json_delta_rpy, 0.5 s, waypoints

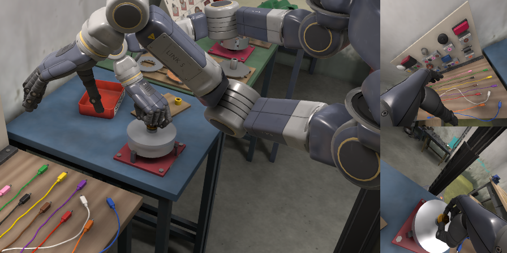R 465 -228 95, 0 0 -100, -93 36 0, 9, tips 19 29 107, 18 63 108, 6 45 63, -10 43 56, -22 42 51. L 590 66 337, 0 0 -100, -100 0 0, 96, tips 15 12 123, 21 -106 124, 4 -106 125, -13 -107 122, -28 -104 102. Base. Camera 351 742 803, 1 -81 -58, -99 -8 9

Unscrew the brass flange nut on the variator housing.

{"right": {"position": {"x": 2.0, "y": 1.4, "z": -3.2}, "rotation": {"roll": 0.1, "pitch": 0.1, "yaw": -27.0}, "grip": 0.18, "thumb": {"thumb_x": -0.8, "thumb_y": -5.9, "thumb_z": 0.7}, "index": {"index_x": -0.9, "index_y": 5.0, "index_z": -0.5}, "middle": {"middle_x": 0.0, "middle_y": -0.2, "middle_z": 0.1}, "ring": {"ring_x": -0.1, "ring_y": 0.2, "ring_z": -0.2}, "little": {"little_x": 0.3, "little_y": 0.0, "little_z": 0.0}}, "left": {"position": {"x": 0.2, "y": 0.9, "z": -0.3}, "rotation": {"roll": -0.1, "pitch": 0.0, "yaw": 0.0}}, "base": {"forward": 0.0, "left": -0.1, "turn_left": 0.0}}
